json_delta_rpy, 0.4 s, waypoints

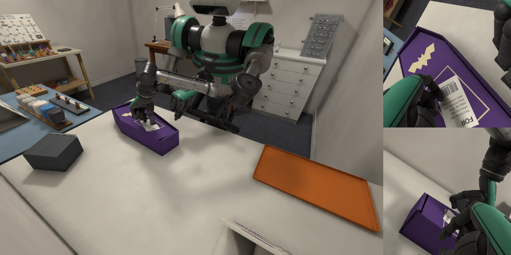R 443 51 869, 40 -8 -91, 90 -16 41, 1, tips 10 35 124, 21 58 127, 6 44 71, -10 41 63, -22 39 57. L 557 -7 864, 19 26 -95, 23 92 30, 29, tips 16 -17 107, 16 -77 108, 6 -44 74, -10 -40 66, -21 -39 60. Base. Camera 917 463 1272, -66 -47 -59, -59 80 3

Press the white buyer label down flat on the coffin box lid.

{"right": {"position": {"x": 3.6, "y": -7.7, "z": -0.3}, "rotation": {"roll": 0.5, "pitch": 1.8, "yaw": 0.5}, "grip": 0.75, "thumb": {"thumb_x": 3.0, "thumb_y": -47.8, "thumb_z": -1.8}, "index": {"index_x": -3.8, "index_y": 48.6, "index_z": -4.2}, "middle": {"middle_x": 0.0, "middle_y": 0.0, "middle_z": 2.7}, "ring": {"ring_x": 0.0, "ring_y": 0.0, "ring_z": 2.0}, "little": {"little_x": 0.1, "little_y": 0.0, "little_z": 1.8}}, "left": {"position": {"x": 1.4, "y": 2.2, "z": 4.9}, "rotation": {"roll": -5.9, "pitch": 1.7, "yaw": -1.1}, "thumb": {"thumb_x": 0.1, "thumb_y": 0.1, "thumb_z": 0.0}, "index": {"index_x": -0.4, "index_y": 0.0, "index_z": -0.1}, "middle": {"middle_x": 0.0, "middle_y": -0.1, "middle_z": -0.2}, "ring": {"ring_x": -0.1, "ring_y": -0.1, "ring_z": -0.4}, "little": {"little_x": 0.4, "little_y": -0.1, "little_z": -0.3}}, "base": {"forward": -0.1, "left": -0.1, "turn_left": 0.0}}
